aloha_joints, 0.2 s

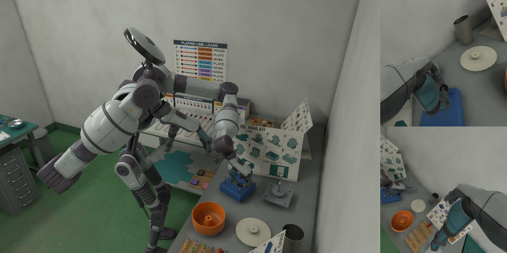R joints 123 111 -63 123 100 -92 14, 348 -579 574, 1 0 -100, 100 0 1, 119, tips 21 -14 152, 30 130 154, 6 130 155. L joints 95 8 -104 103 37 -73 88, 583 -246 110, 0 0 -100, -94 34 0, 9, tips 24 -36 134, 27 -76 136, 9 -56 79. Torso joints 524. Base. Camera 460 -1360 1127, -11 86 -51, 99 11 -3
[1.663, 0.140, -1.815, 1.802, 0.650, -1.277, 1.543, 0.08, 0.024, -0.036, 0.134, 0.027, -0.076, 0.136, 0.009, -0.056, 0.079, 2.147, 1.937, -1.100, 2.139, 1.751, -1.612, 0.236, 1.00, 0.021, -0.014, 0.152, 0.030, 0.130, 0.154, 0.006, 0.130, 0.155, 0.524, 0.000, 0.000, 0.000]

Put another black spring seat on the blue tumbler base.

[1.655, 0.135, -1.830, 1.791, 0.636, -1.266, 1.553, 0.00, 0.025, -0.045, 0.130, 0.028, -0.067, 0.132, 0.009, -0.056, 0.079, 2.148, 1.937, -1.099, 2.138, 1.752, -1.613, 0.236, 1.00, 0.021, -0.014, 0.152, 0.030, 0.130, 0.154, 0.006, 0.130, 0.155, 0.523, 0.000, 0.000, 0.000]
